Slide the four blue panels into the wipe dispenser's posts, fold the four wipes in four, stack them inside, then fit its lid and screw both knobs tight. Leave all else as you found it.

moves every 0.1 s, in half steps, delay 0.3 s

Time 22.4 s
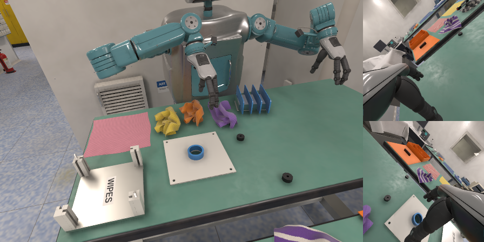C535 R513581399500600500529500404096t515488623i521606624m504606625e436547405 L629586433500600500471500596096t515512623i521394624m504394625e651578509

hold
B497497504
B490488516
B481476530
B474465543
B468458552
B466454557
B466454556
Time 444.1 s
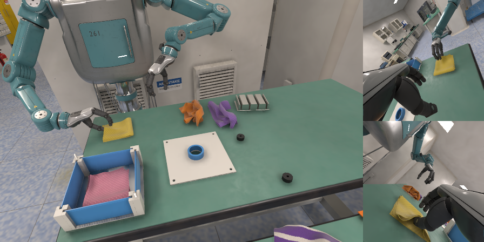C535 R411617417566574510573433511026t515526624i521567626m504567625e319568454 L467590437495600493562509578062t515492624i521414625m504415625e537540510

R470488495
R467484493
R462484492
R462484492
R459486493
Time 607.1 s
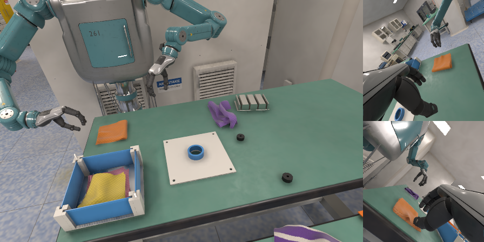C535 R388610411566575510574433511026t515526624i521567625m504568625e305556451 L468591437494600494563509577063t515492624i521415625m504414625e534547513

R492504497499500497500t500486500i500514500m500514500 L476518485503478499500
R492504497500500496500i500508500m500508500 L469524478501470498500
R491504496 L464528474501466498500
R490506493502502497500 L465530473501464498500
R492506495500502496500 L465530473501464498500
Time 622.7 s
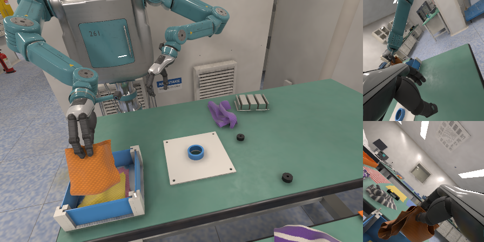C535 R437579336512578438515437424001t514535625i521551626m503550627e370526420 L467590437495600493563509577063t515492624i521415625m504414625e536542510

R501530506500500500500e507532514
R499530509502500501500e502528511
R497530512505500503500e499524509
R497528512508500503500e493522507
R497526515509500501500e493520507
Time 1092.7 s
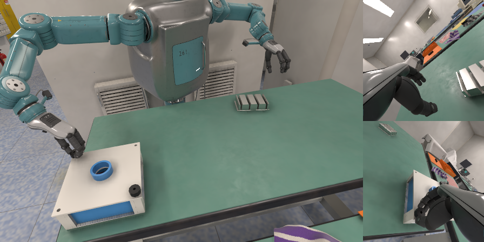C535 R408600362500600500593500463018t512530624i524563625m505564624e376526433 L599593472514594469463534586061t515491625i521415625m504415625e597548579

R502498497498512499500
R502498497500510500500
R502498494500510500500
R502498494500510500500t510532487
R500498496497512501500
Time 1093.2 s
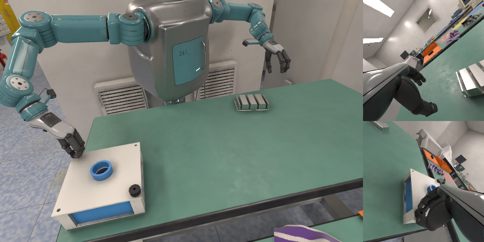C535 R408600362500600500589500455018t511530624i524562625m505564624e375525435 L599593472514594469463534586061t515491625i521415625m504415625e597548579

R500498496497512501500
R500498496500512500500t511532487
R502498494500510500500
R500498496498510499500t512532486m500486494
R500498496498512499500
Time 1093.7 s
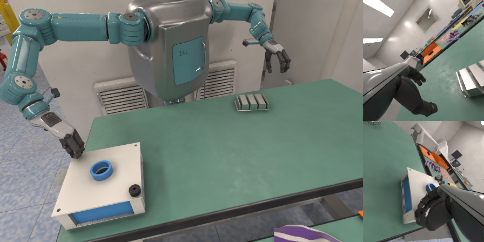C535 R408600362500600500585500447018t510530624i524562624m505564624e375524436 L599593472514594469463534586061t515491625i521415625m504415625e597548579

R500498496500510500500
Rt513532486
R500498496500506500500
hold
R500498496497506501500t514532486
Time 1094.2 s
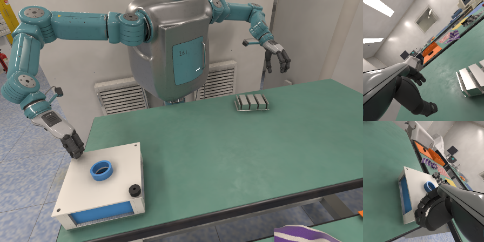C535 R409600362500600500581500441017t510530623i524561624m506564624e375522437 L599593472514594469463534586061t515491625i521415625m504415625e597548579

hold
R500498496500504500500
hold
Rt514533486
hold
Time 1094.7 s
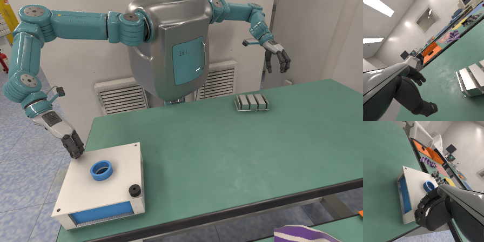C535 R409600362500600500579500439017t511530624i524561624m506564624e375521438 L599593472514594469463534586061t515491625i521415625m504415625e597548579

hold
R500498496498506499500
R500498496498508499500
R500498496500510500500
R500498496500510500500
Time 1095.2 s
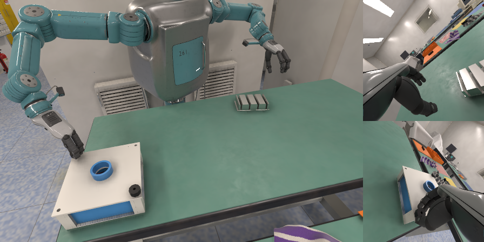C535 R409600362500600500579500439018t513530624i524561624m506564624e375521437 L599593472514594469463534586061t515491625i521415625m504415625e597548579

R500498496500510500500
R500498496500508500500
R500498496498508499500
R500498496498510499500
R500498496500510500500t513533486m499485494
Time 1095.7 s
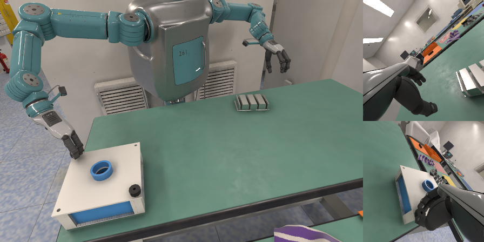C535 R409600362500600501575500434018t513530624i524561624m506564624e375520438 L599593472514594469463534586061t515491625i521415625m504415625e597548579

R500498496500510500500
R500498496498510499500
R499498494497510501500
hold
R500498496500504500500
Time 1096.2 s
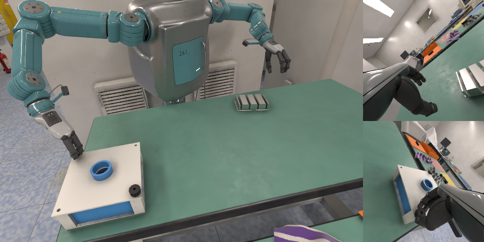C535 R409600362500600501571500430018t513530624i524561624m505564624e376518438 L599593472514594469463534586061t515491625i521415625m504415625e597548579

hold
hold
R499498494498506499500
R499498494498508499500
R500498496500510500500
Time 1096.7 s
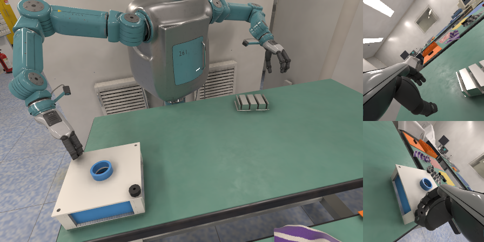C535 R409600362500600500569500428018t514530624i524561624m505564625e376517438 L599593472514594469463534586061t515491625i521415625m504415625e597548579

R500498496500510500500
R499498494500510500500
R499498494498510499500
R500498496497510501500
R500498496499510502500
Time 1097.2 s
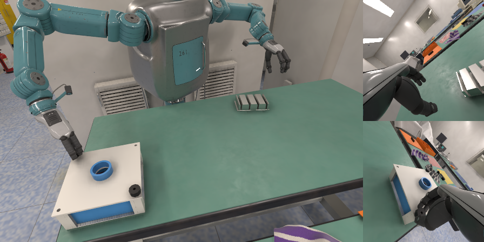C535 R409600362500600501565500424018t514530624i524561624m505564625e376516438 L599593472514594469463534586061t515491625i521415625m504415625e597548579

R499498494500510500500
R499498494498510499500
R499498494498510499500
R499498494500510500500
R499498494500510500500
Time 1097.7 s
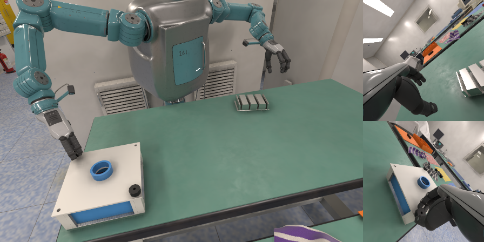C535 R409600362500600500561500421018t514530624i524561624m505564625e377513438 L599593472514594469463534586061t515491625i521415625m504415625e597548579

R499498494498510499500
R499498494498510499500
hold
R499498494500506500500
hold
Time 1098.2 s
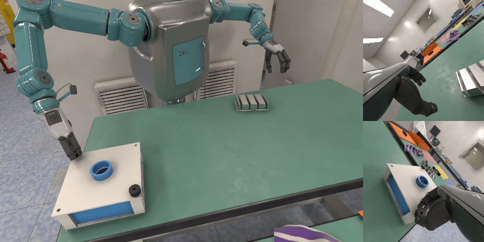C535 R409600362500600500556500417018t514530624i524561624m505564625e378511437 L599593472514594469463534586061t515491625i521415625m504415625e597548579

R499498494497506501500
R499498494497506501500
R499498494500508500500
R499498494500510500500
R499498494498512499500
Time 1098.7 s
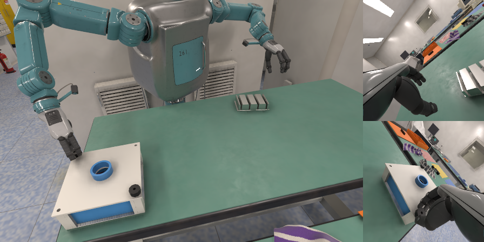C535 R409600362500600500554500416018t514530624i524561624m505564625e379510437 L599593472514594469463534586061t515491625i521415625m504415625e597548579

R499498494498510499500
hold
hold
Rt499527488i498487495m500482492
Rt491512495m501488495
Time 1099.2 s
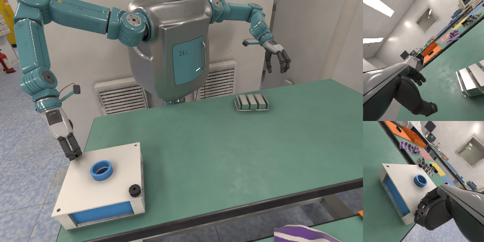C535 R409600362500600500550500413014t521532624i523559624m505564625e380507435 L599593472514594469463534586061t515491625i521415625m504415625e597548579

Ri499488496m501489495
Rt491511495m501488495
Ri498487496
R493498503t490510496i498488496m499488495
Rt490508497i498489497m499489496
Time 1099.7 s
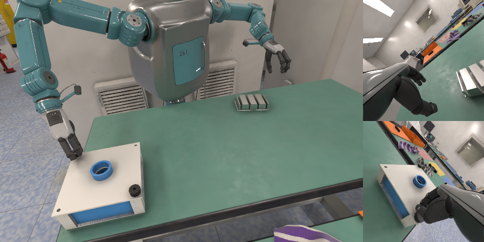C535 R410600361501600500549499413000t529551618i523557624m506559624e381507435 L600593472514594469463534586061t515491625i521415625m504415625e597548580

R496498502t490507498i499490497m499490496
R498498503t489504499i499491497m499491496
R499498502t489502500i499492498m500493497
R499496502t489500501i499494498m500494498
R499492502t489498501i499495498m500496498
R499490502t489496502i499496499m500497499
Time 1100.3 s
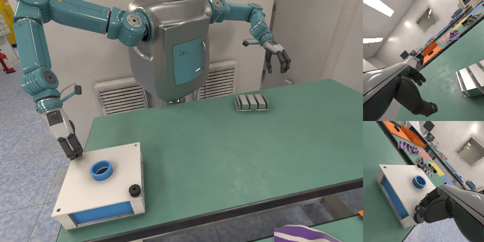C535 R410600361500600500548499412000t528550619i524556625m506558625e381506434 L599593472514594469463534586061t515491625i521415625m504415625e597548579

R499484502t489495502i500497499m500498499
R498482503t490495502i500498499
R497478501
R501478498t497494502i500502500m500501501e508482505
R500478500e507482504
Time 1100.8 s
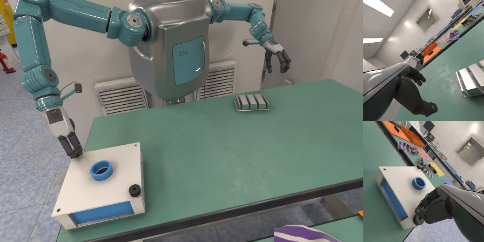C535 R411598361500600500548500412000t524545622i523556625m506556624e382504434 L599593472514594469463534586061t515491625i521415625m504415625e597548579

Ri500502501e502492504
hold
hold
hold
R500496500t500496500i500504500m500504500
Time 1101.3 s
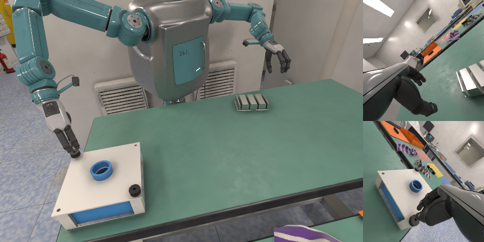C535 R411592361500600500548500412004t516538624i524557625m506556625e383501436 L599593472514594469463534586061t515491625i521415625m504415625e597548579

R500490500500498500500t500490500i500509500m500510500
R499480502500496500500t500485500i500514500m500515500
R498474503500494500500t500482500i500517500m500517500
R497468512500494500500t500482500i500518500m500518500
R498466522500492500500t500482500i500518500m500518500
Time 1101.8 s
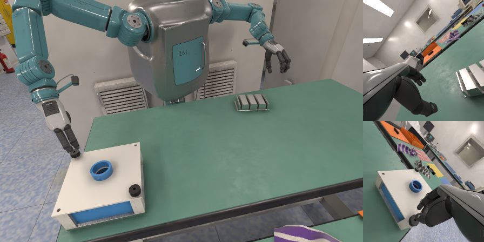C535 R411592361500600500549500413011t515534624i524560625m506560625e383501436 L599593472514594469463534586061t515491625i521415625m504415625e597548579

R497468538500490500500t500481500i500518500m500518500
R495470549500490500500t500485500i500514500m500514500
R491472558500490500500
R491472561500488500500
R497480548501488498500e478544567
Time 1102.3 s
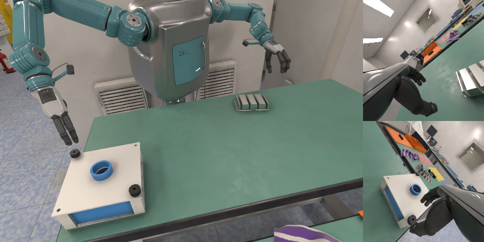C535 R410584366500600500554500416065t515507625i524587626m506588625e381500445 L599593472514594469463534586061t515491625i521415625m504415625e597548579

R498488532e462594559
R498492522503496499500e457640548
R495490518e467666533
R496490517500498500500e483670515
R495492518499498502500e503662492
